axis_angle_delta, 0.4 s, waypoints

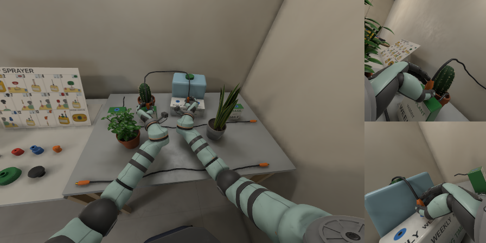R 737 -241 88, 98 8 -19, 13 -96 26, 13, tips 21 32 103, 24 59 107, 6 56 107. L 697 -13 113, 93 -33 -18, -36 -91 -21, 22, tips 13 -22 104, 20 -57 105, 6 -57 105. Base. Head -16 34. Camera 201 -26 516, 65 -23 -73, -27 -96 6

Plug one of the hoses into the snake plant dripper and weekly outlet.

right position: -0.1 0.0 -0.1; rotation: 0.43 0.90 -0.04 0.1; gripper: 2.3; thumb: -0.7 -1.1 0.2; index: -0.3 -0.1 -0.1; middle: 0.0 0.2 -0.1
left position: 0.0 0.0 -0.1; rotation: -0.34 0.93 0.09 0.1; gripper: 2.2; thumb: 0.0 0.0 0.0; index: 0.0 -0.1 0.0; middle: 0.0 0.0 0.0
base: 0.0 0.0 0.0
